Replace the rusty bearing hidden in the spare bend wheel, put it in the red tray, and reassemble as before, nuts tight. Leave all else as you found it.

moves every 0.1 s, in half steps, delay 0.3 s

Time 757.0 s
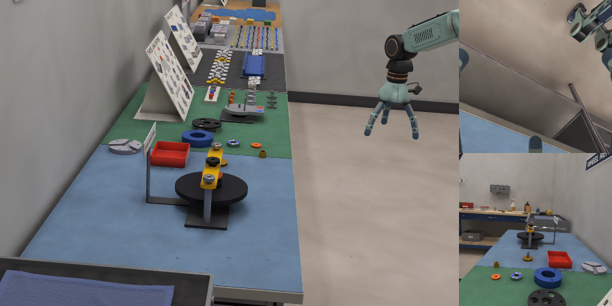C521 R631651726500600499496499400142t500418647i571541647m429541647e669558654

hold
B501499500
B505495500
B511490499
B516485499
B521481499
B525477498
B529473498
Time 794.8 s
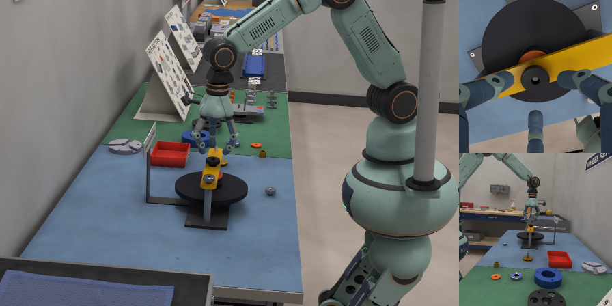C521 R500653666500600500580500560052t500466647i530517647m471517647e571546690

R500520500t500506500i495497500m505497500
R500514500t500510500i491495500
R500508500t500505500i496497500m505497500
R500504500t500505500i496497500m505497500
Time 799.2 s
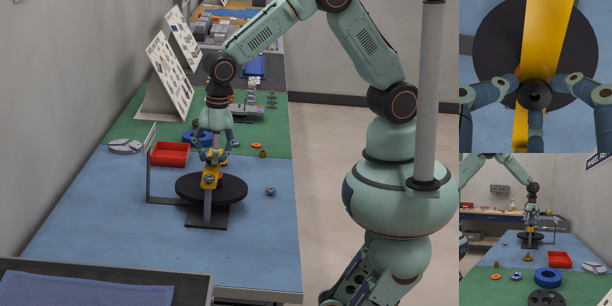C521 R500660666500600500586500449040t500471646i524514646m476514646e568548689

R500500500500610500500m499500501
R500500500500612500500i501501501
R500500500500612500500
R500500500498610500500
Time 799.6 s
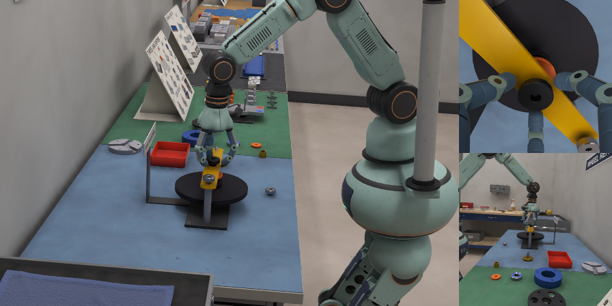C521 R500660666500600500520500402047t500468647i527515646m473516646e568548690

R500500500498610500500
R500500500498612498500
R500500500500610498500
R500500500500610500500
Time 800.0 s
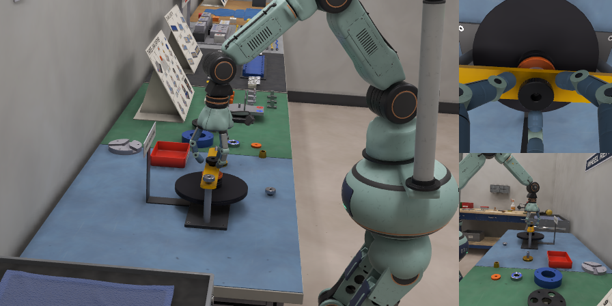C521 R500660666500600500441500419048t500468647i528516647m472516647e568548689

R500500500500610500500
R500500500498612500500
R500500500498610500500
R500500500498612500500
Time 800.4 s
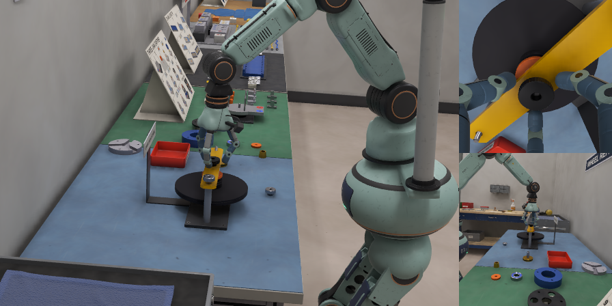C521 R500660666500600500401500489048t500468647i528516647m472516647e568548689

R500500500500610500500
R500500500500610500500
R500500500498610500500
R500500500498610500500t500505500i495497500m505497500
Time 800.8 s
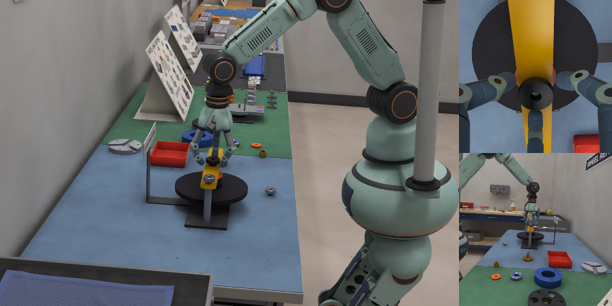C521 R500660666500600500426500567048t500468647i528516647m472516647e568548689

R500500500500612498500
R500500500500612498500t500505500i495497500m505497500
R500500500500610500500t500505500i495497500m505498500
R500500500500606500500t500503499i496498498m504498498
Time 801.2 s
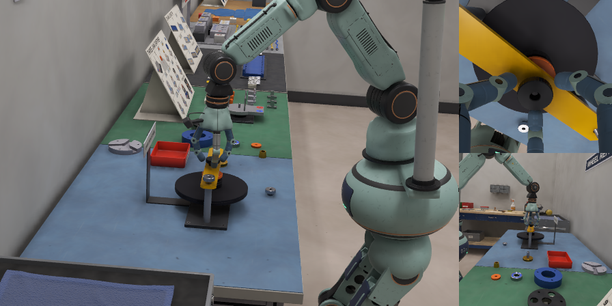C521 R500660666500600500499500600043t500471647i526515647m474515647e568548689

R500500500500580500500t500507498i491495496m509495496
R500500500500550500500t500511495i486492493m514491493
R500498500500524500500t500513495i484491493m515490493
Rt500512495i485492493
